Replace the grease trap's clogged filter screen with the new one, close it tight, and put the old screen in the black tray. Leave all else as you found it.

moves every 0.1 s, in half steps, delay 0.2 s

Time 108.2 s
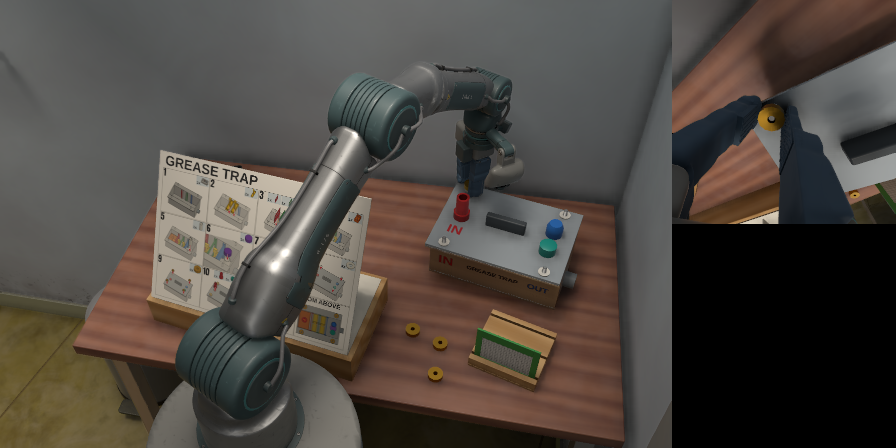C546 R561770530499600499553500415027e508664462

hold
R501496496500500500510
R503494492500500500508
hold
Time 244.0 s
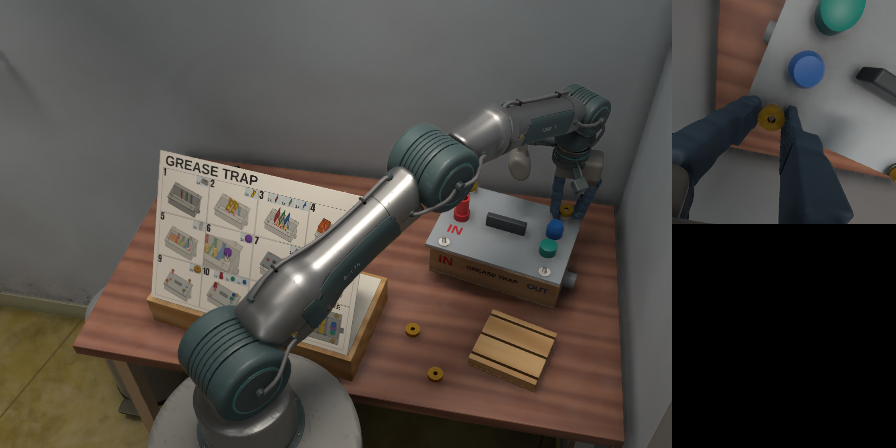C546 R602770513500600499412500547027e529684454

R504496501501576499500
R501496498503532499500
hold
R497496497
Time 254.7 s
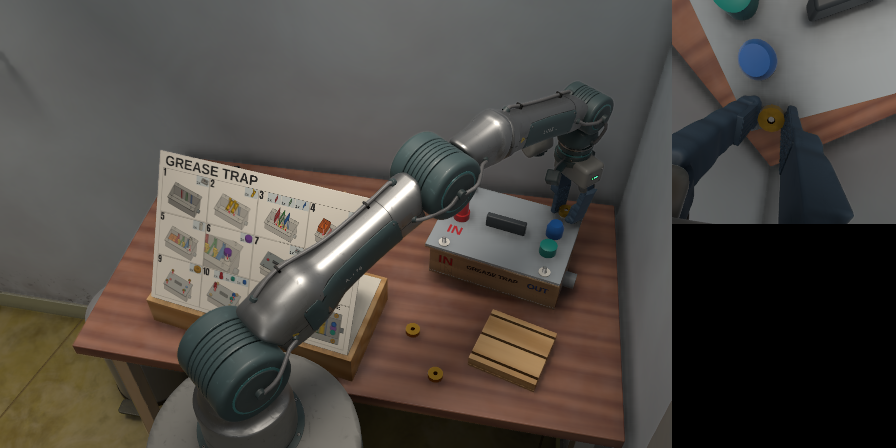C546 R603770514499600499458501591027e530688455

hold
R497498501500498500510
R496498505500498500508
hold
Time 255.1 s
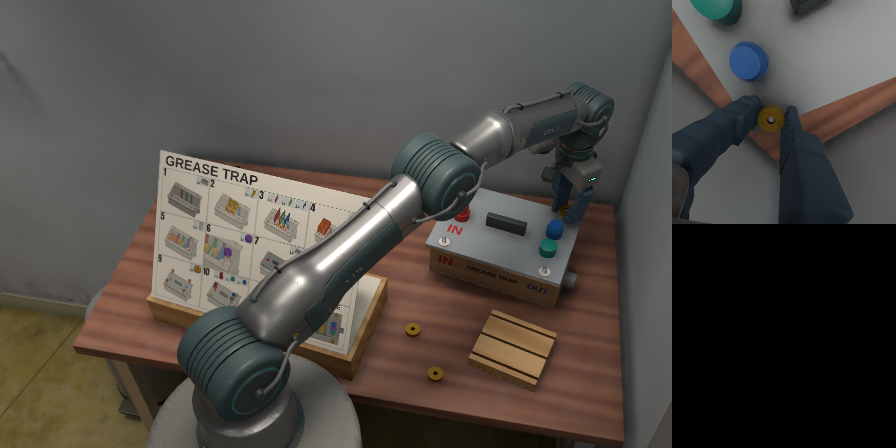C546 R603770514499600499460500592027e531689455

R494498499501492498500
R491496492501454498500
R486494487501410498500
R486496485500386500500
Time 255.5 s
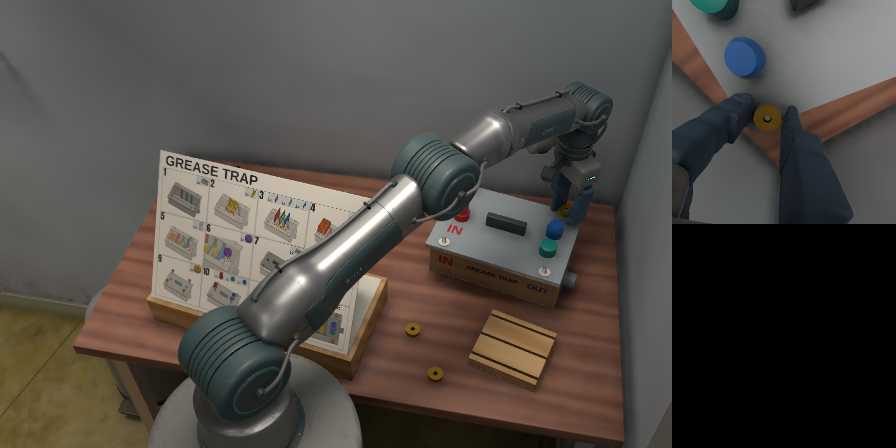C546 R603770515500600499450500586035e530687456

R487496481500382500500
R493496480500382500500
R495496480500380500500
R497496480500380500500
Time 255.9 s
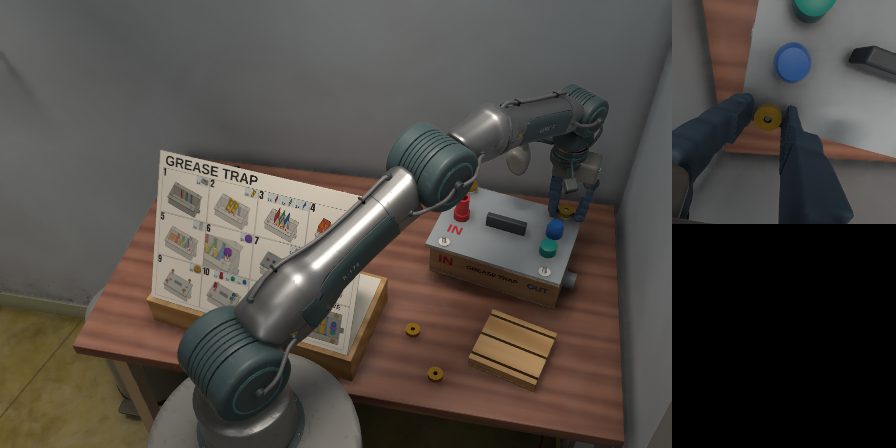C546 R601770512500600500403500523035e529681454

R502498480500382500500
R506496481500382500500
R507498483498390499465
R507496490498428499500
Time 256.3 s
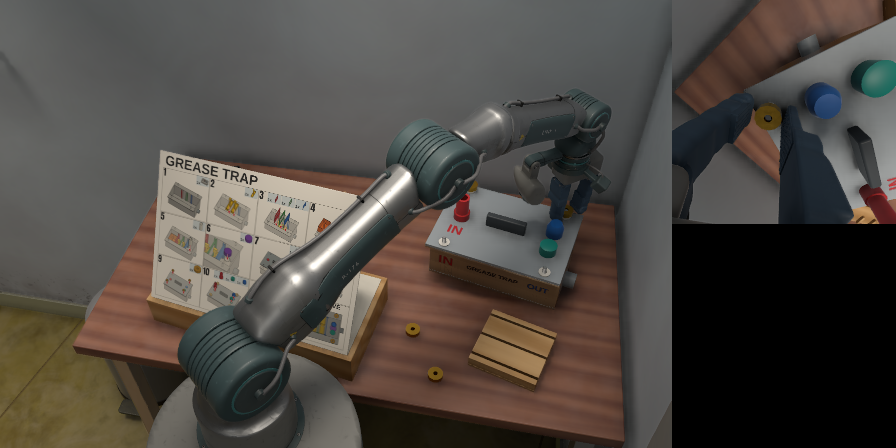C546 R601770509499600500418500443035e529679452

R504498499500470500500
hold
R496498498500508500500
R493498500500548500500
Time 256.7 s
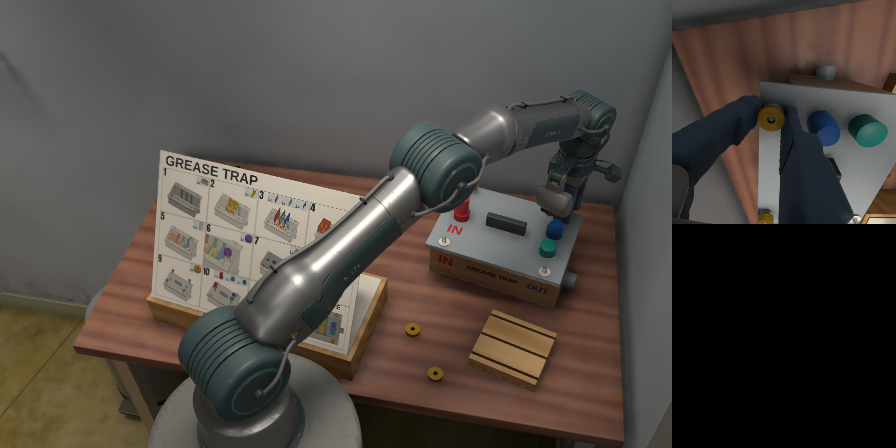C546 R603770508499600500440499420027e530681452

R489498506502592499500
R490498510501618499500
R490498510500618500500
R494498508500588500500
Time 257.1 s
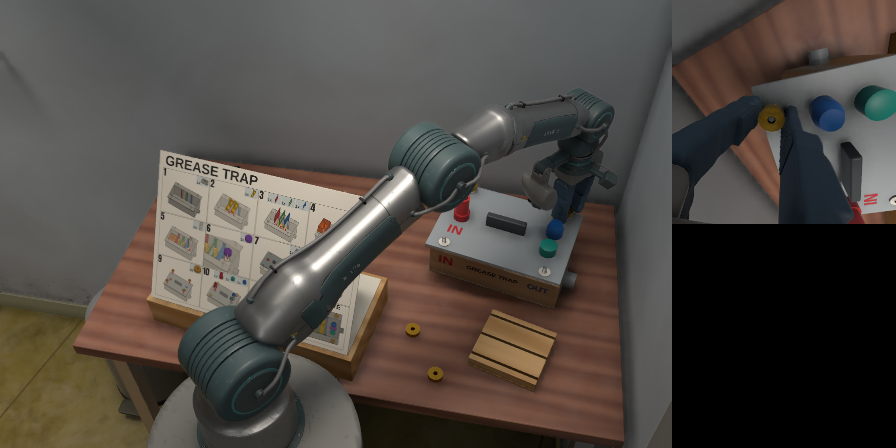C546 R602770510500600499408500461027e529681453

R495498503502554500500
R496496502502536500500
R496496500502532500500
R498496500500532500500
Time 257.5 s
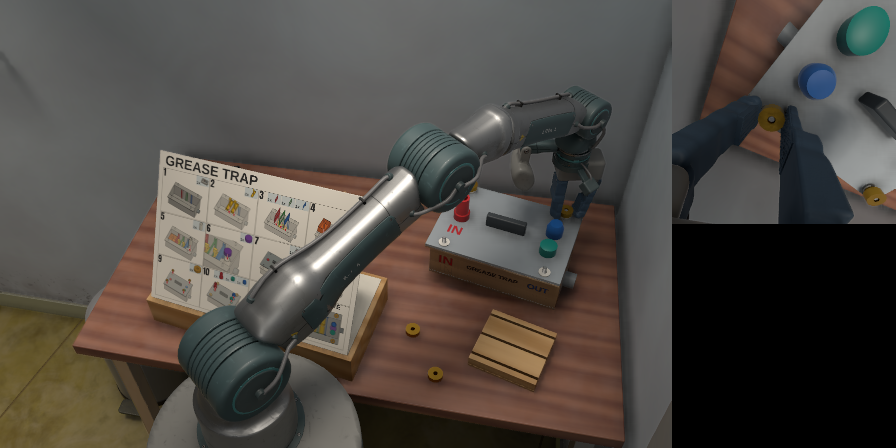C546 R601770512500600500401500510027e529682453

R498496500500532500500
R498496500500534500500
R498496500500532500500
R498496501500520500500
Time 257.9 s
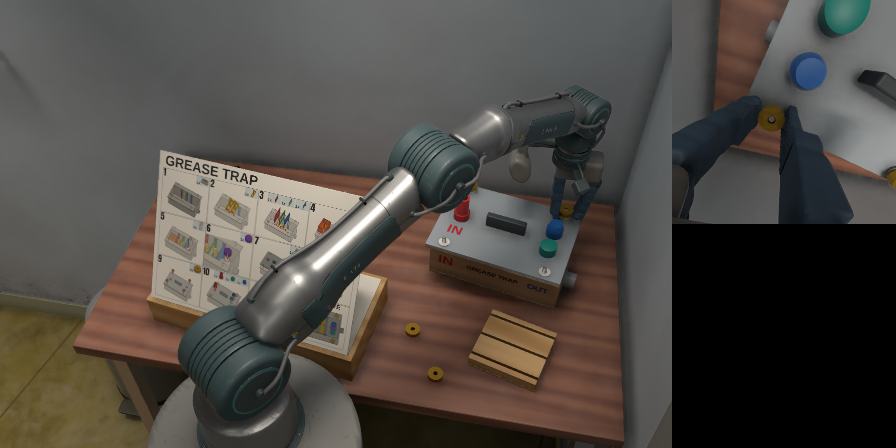C546 R602770512500600499404500529027e529683454

R497496499502510499500
hold
hold
R497496497500502500510
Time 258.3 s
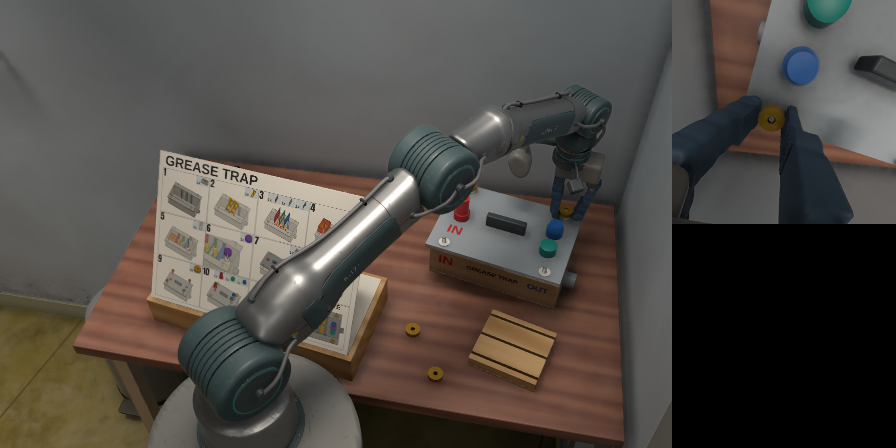C546 R602770512500600500407500537027e529683454

R497496497500502500509
hold
hold
R497496497
R495484498
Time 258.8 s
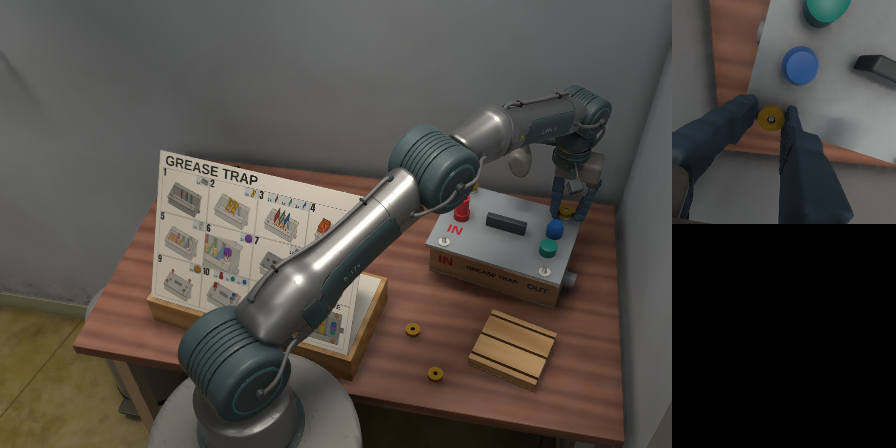C546 R601770513500600500407500537036e529683454

R493468499500498500500
R487450495500482500500
R480444487500464500504
R454452468500452500500
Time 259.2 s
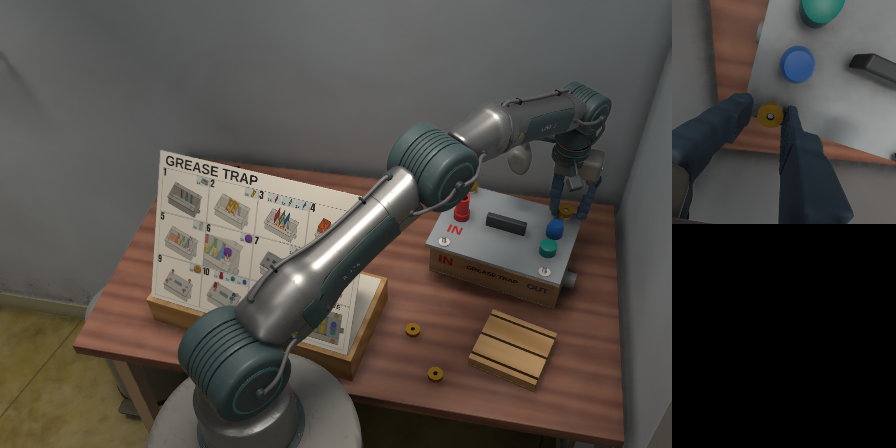C546 R600765513499600500406500534036e528680453

R425468448500448500500
R405484434500454500500
R400496430500460500500
R402506431500464500500
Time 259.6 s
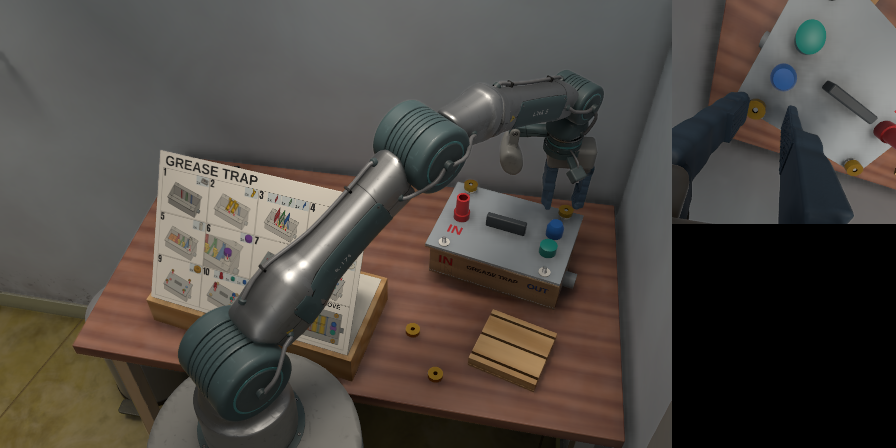C546 R590759506500600500400500504040e519659447

R402508432498462500500
R402508431498462502500
R399510432498462502500
R402512432499462502500
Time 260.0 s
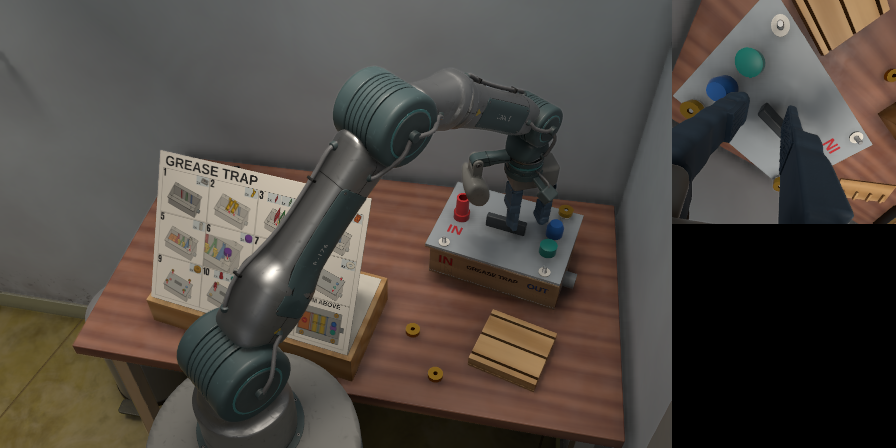C546 R571760492501600500403501477040e507643438

R400514432499460502500
R402514433499460502500
R402516432499460502500
R402518434499460502500
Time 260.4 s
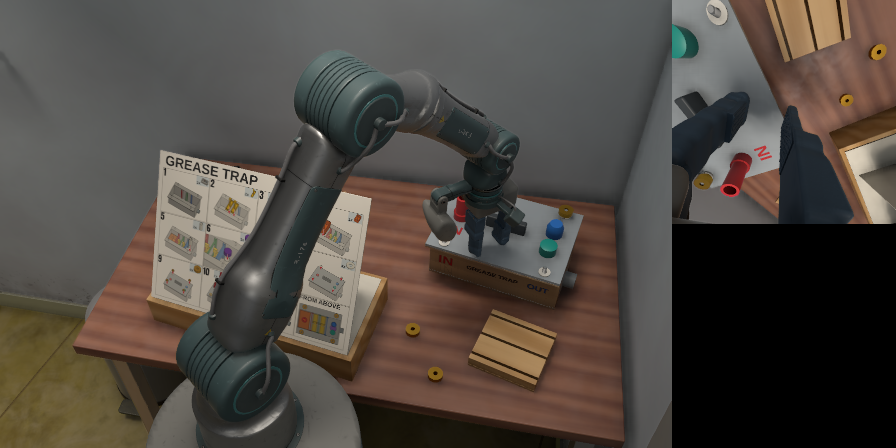C546 R551763479500600500413501451040e496633431

R404524435499462502500
R413540439499462502500
R423560447499466501500
R446584463499472501500
